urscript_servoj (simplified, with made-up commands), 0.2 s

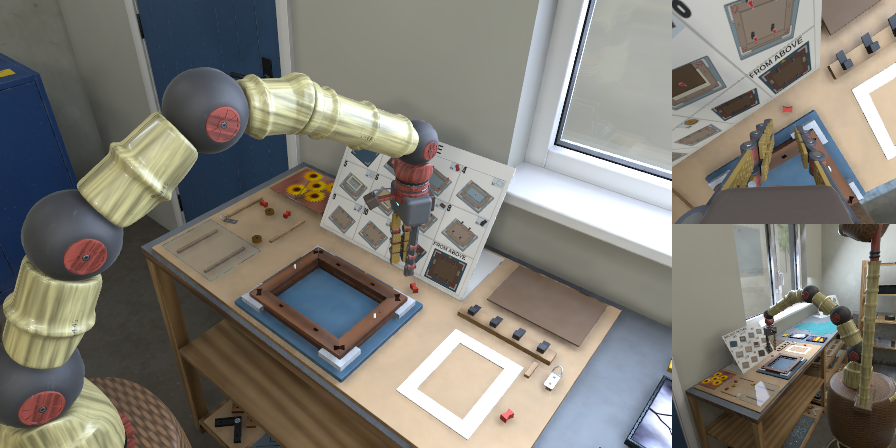R joints 13 29 20 69 1 62 19, 705 -158 877, -1 1 -100, -54 -84 0, 34. Torso joints 80. Camera -37 -628 1597, 61 54 -58, 66 -75 -2
servoj([0.2342, 0.5135, 0.3471, 1.2093, 0.0098, 1.0737, 0.3299])
rq_move(189)
set_torso([0.080])

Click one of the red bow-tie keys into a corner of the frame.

servoj([0.2539, 0.5669, 0.3352, 1.1590, 0.0009, 1.0761, 0.3620])
